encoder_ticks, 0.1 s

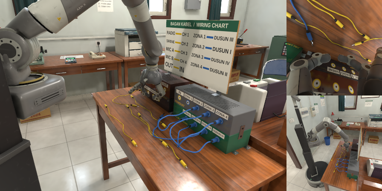R joints 53 49 31 101 -40 37 -95, 586 -260 83, 15 5 -99, 21 97 8, 19, tips 0 -22 158, 30 125 157, 0 20 160, -30 122 159. Torso joints 782. Base. Camera -349 -600 494, 86 36 -37, 39 -92 0
2650,2608,2396,3194,1597,2470,972,19,0,-22,158,30,125,157,0,20,160,-30,122,159,782,0,0,2048

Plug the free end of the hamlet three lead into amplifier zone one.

2724,2616,2409,3207,1584,2475,873,19,0,-22,158,30,125,157,0,21,160,-30,126,155,782,0,0,2048
